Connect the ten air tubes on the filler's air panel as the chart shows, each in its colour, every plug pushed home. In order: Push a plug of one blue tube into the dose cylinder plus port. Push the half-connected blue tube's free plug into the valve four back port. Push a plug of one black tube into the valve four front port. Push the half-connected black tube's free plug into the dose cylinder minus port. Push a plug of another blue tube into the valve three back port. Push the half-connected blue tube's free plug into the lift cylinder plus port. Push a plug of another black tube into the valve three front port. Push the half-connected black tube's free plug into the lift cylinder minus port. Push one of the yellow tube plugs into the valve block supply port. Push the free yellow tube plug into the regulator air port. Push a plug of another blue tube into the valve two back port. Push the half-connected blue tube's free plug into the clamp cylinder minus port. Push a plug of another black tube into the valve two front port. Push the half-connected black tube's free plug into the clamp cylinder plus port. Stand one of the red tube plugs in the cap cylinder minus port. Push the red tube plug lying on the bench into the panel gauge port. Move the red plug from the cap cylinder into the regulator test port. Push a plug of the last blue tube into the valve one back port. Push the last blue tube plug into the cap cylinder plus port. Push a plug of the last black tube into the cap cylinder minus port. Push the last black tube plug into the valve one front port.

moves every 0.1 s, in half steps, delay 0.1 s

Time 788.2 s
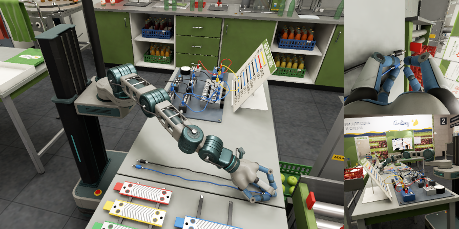C536 R584678376580556477519441421015t500481655i514500653m500515653r481500655e484627438

R500514500t500507497r514500494
R500494500t500507497i495500498m500495498
R500476500
R499472498
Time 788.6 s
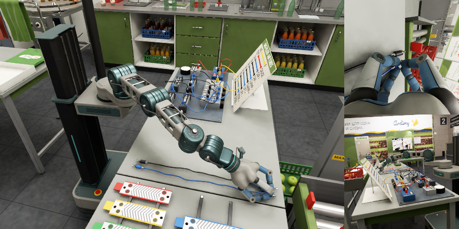C536 R584677376579557478519442421011t500481655i510500651m500511651r481500655e484624439

Rt500505498i500500501m500500501r509500496
Rt500502500i505500502m500504502r504500498
Ri504500502m500504502
hold
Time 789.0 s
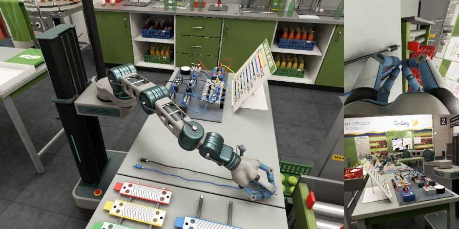C536 R584675375579557477519442421015t500479656i514500653m500513653r481500655e484623439

hold
hold
hold
hold
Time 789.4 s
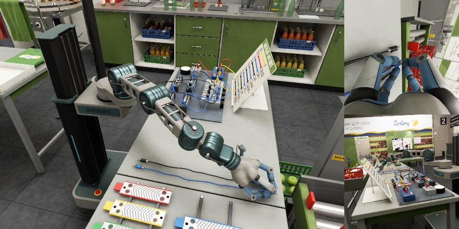C536 R584675375579557477519442421017t500479656i514500654m500515654r481500655e484623439

R495478502500498500500
R493454508500496500500
R491426519500494500500t500504498i499500499m500499499r505500498
R492410532501492502500i500500501m500499500r504500499
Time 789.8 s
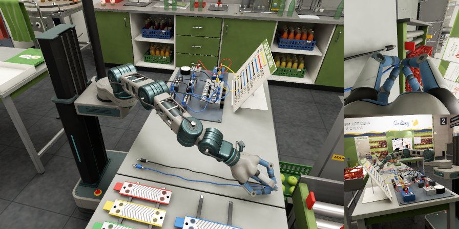C536 R583666377580557479521441422017t500479656i514500654m500515654r481500655e482614439

R491396543501490502500t500505498i498500499m500498499r506500498
R492394552500488500500t500506498i497500499m500497499r508500497
R496396565500486500500t500507497i495500497m500495497r510500495
R500402574501486502500t500509496i494500497m500494497r512500494
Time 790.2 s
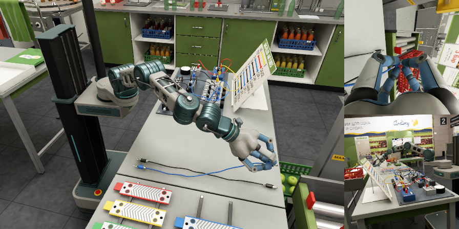C536 R581644388581556486527441424014t500480656i512500653m500512653r482500655e479595445

R502408582501486502500t500510495i493500496m500493496r513500493
R499412586501484502500i493500496
R493418591501482502500t500510495m500494497
R488424595502480499500
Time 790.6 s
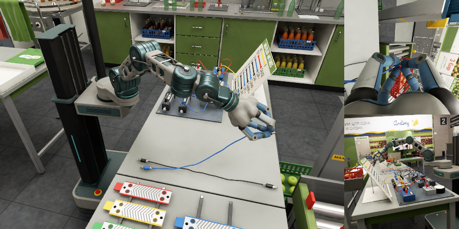C536 R580625406582557494536441427011t500480656i510500652m500510652r483500655e475582455

R483432600502480499500
R476438603501478502500
R470448608501476502500
R465456608501476502500e459464540
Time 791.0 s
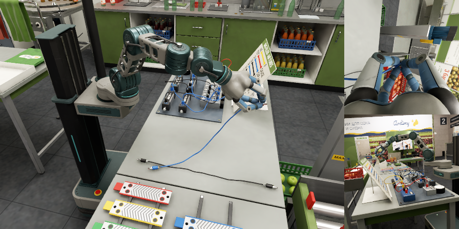C536 R575611428582557507546442433011t500480656i510500652m500510652r483500655e468571465

R459466608501474502500
R449472606501472502500
R442478605501472502500
R439482604501472502500
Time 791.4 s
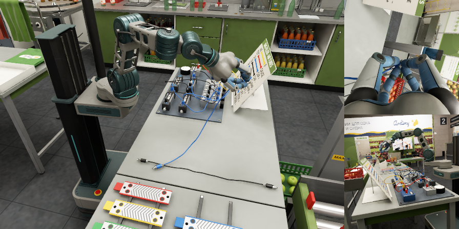C536 R564605451579557522558442443011t500480656i510500652m500510652r483500655e458565474

R433488600500472504500
R430496597500472504500
R424500594500472504500
R417502590498472505500
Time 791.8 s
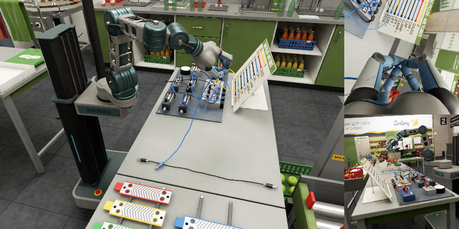C536 R548603472572559536569442456011t500480656i510500652m500510652r483500655e448561483

R414502587497472508500
R414504587497472508500e440498518
R418506587496472511500e430500505
R420506591494472511500e434502503
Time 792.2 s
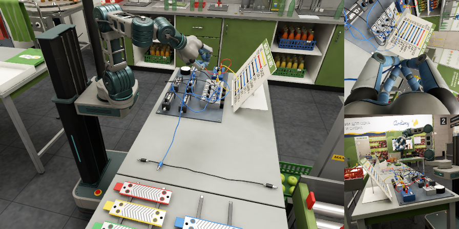C536 R530604491561564547578445472011t500480656i510500652m500510652r483500655e435561489

R427514596492472512500t500510495r512499495e444504512
R435524599489472514500e457506521
R442530601485472515500r511499495
R449536602481472517500r512499494
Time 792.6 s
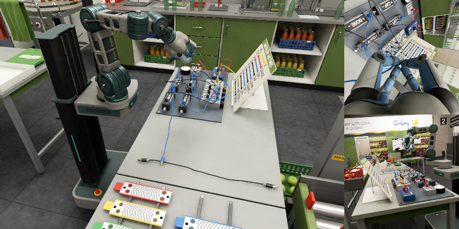C536 R515609512546573551587451492011t500480656i510500652m500510652r483500655e424562493

R456544603478470519500
R462550605474468520500r512499494
R472554603468470521500r512499494
R481556599462472522500r513500493
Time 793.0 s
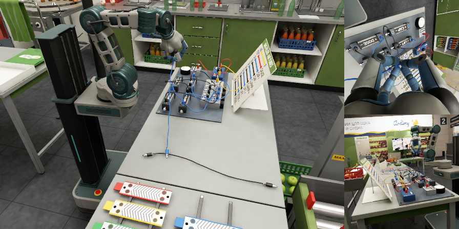C536 R505620533524587543591465521011t500480656i510500652m500510652r484500655e425565496

R487556589457474521500
R492554580454476519500
R499552571451482518500
R503550565450486516500
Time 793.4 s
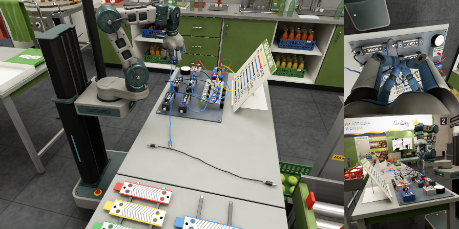C536 R503632550504599514589490545011t500480656i510500652m500510652r484500655e439564504

R506550557447490515500
R509548549447492513500
R509546540450496511500
R509544531454498510500
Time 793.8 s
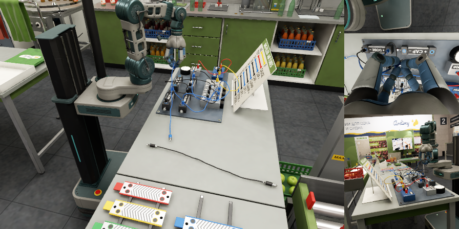C536 R504643560493597478586517549011t500480656i510500652m500510652r484500655e459561526

R505542520459498507500
R504542514466498507500
R504536505474500505500
R504528500481500502500t500508496i497500498m500497498r510500495
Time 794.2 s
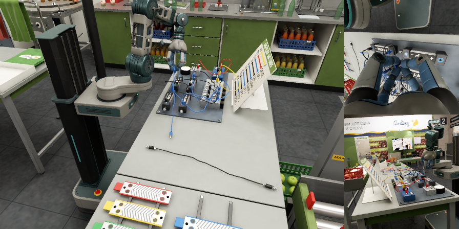C536 R504651562488588454584534543011t500480656i510500652m500510652r484500655e470565549

R502516499t500504498i502500501m500503501r504500498
R500506500496500500500t500503499i504500502m500504502r502500499
hold
R502500499500500500500
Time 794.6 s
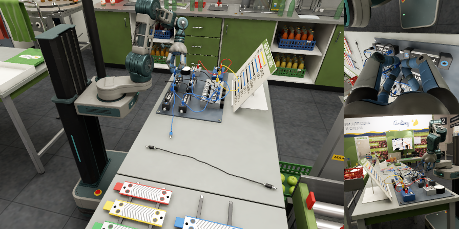C536 R504653562488586450584536541016t500479656i513500653m500513653r483500655e471566553

hold
hold
hold
R499516494498500501500
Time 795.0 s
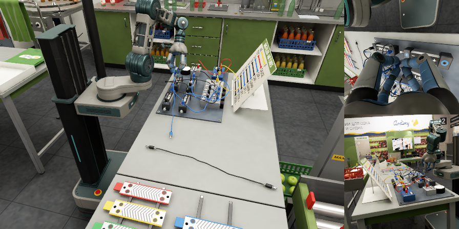C536 R505653562488586450583536541016t500479657i514500654m500514654r483500655e471566553

R498530486495500502500t500505498i499500500r504500498
R499538487493500503500t500506498i498500499m500498499r506500497
R499538494494500501500t500508497i495500498m500496498r508500496
R499532498t500506497i498500499m500498499r506500497
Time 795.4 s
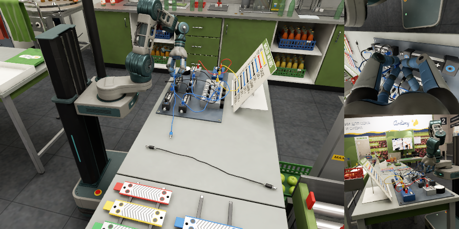C536 R504660560487583446583539540014t500479657i513500653m500513653r483500655e474568555

R500524500498500501500t500507497i497500499m500497499r508500497
R502516499t500508496i496500498m500495498r510500495
R502510499t500505498i501500500m500501500r505500498
R499506498m500501501
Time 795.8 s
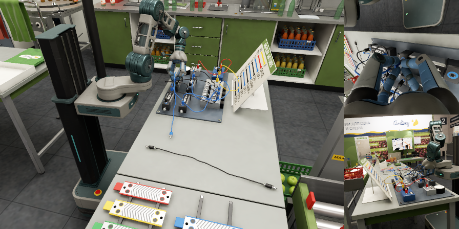C536 R505664560486582445583540539013t500480656i511500653m500511653r483500655e475569556

R500506500
hold
hold
hold
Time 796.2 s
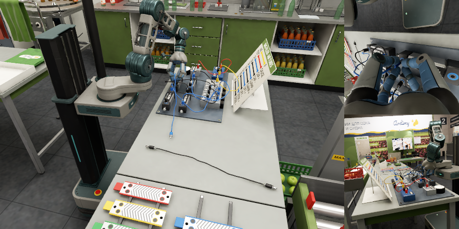C536 R505665560486582445583540539015t500479656i513500653m500513654r483500655e475569557

hold
R499502498
R499504498
hold
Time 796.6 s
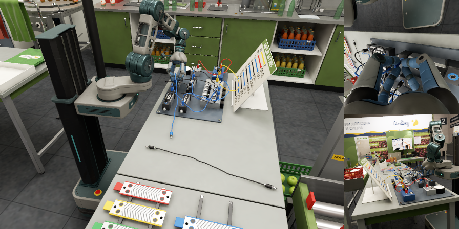C536 R505665560486582445583540539014t500480656i513500653m500513654r483500655e475569556

R500502500
hold
hold
R500502500
R500504500
